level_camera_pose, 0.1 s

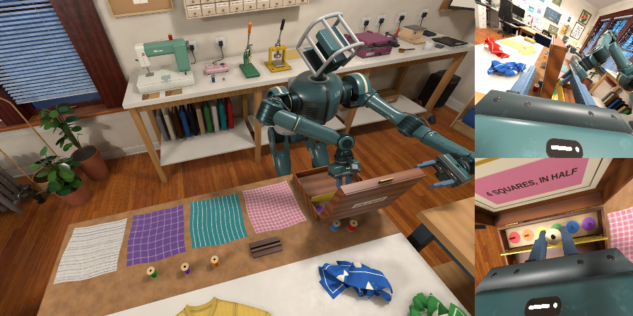R 390 745 560, 11 91 -41, -97 0 -26, 27. L 622 620 514, -98 0 -22, -22 -18 96, 69. Base. Camera 864, -4 69 72, 100 6 0
R597686390511591459403500474027 L656655378402500478478482596069 B500500500

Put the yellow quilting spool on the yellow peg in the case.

R603688391511590458403500476022 L656655379
